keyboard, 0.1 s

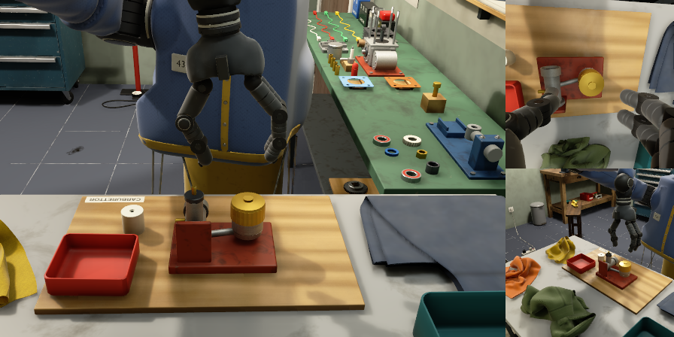R -11 369 710, 16 98 -9, 99 -16 0, 80, tips 0 -52 177, 15 50 178, -15 50 178. Camera 563, 2 49 87, 100 -3 0

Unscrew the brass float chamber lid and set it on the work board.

> d6 f5 i2 e8 j2
